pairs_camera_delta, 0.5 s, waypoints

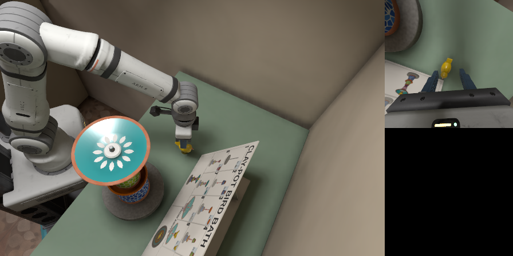R -30 33 875, -4 50 86, 2 -86 51, 52. Base. Camera 859, 3 -50 -86

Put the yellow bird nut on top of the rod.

position x=+4 y=+10 z=-1 rotation rx=+0.2 ry=-0.3 rz=-0.5 | base forward=+0 left=+0 turn_left=+0.0
